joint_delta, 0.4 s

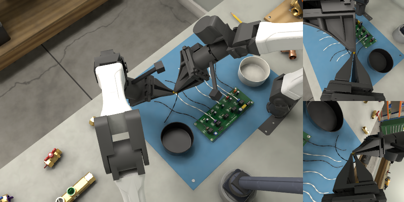R joints 24 -20 138 18 66 69, 300 -76 123, 41 63 -66, 40 53 75, 7. L joints 34 41 72 74 39 71, 313 -58 115, -49 -60 -63, -69 71 -13, 4. Camera 37 289 945, 32 -31 -90, -72 -69 -2

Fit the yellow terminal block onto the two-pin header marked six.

R500500500500500500493 L500500500500500500519
